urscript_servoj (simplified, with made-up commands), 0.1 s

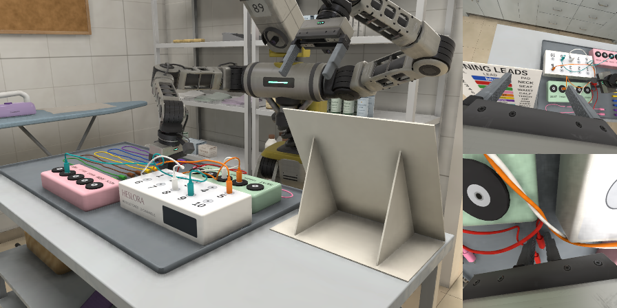R joints 95 19 -109 74 -87 83 -40, 526 -133 21, 1 -18 -98, 100 6 0, 20. L joints 123 62 -87 99 -85 84 25, 503 283 339, 60 -16 -79, -26 -97 0, 110. Torso joints 373. Base. Camera 1294 659 388, -78 -57 -26, -58 81 -2
right: servoj([1.6604, 0.3379, -1.8969, 1.2832, -1.5237, 1.4531, -0.6953])
right: rq_move(208)
left: servoj([2.1386, 1.0757, -1.5234, 1.7302, -1.4864, 1.4593, 0.4406])
left: rq_move(0)
set_torso([0.373])
set_base([0.000, 0.000, 0.0000])

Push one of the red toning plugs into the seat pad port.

right: servoj([1.6672, 0.2535, -1.9403, 1.2309, -1.5528, 1.5225, -0.6658])
